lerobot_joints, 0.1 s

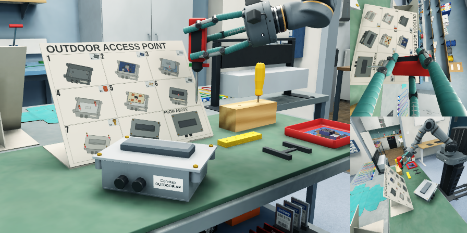R joints -59 97 39 107 -65 -84 120, 649 90 278, 74 62 -27, -14 53 83, 59. Torso joints 803. Camera -75 696 314, 77 -59 -24, -60 -80 1
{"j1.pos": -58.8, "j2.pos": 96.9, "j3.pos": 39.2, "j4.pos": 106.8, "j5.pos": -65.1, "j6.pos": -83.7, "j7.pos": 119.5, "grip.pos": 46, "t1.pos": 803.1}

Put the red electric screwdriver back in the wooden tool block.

{"j1.pos": -58.0, "j2.pos": 99.1, "j3.pos": 38.1, "j4.pos": 108.8, "j5.pos": -61.2, "j6.pos": -79.6, "j7.pos": 116.8, "grip.pos": 35, "t1.pos": 803.1}
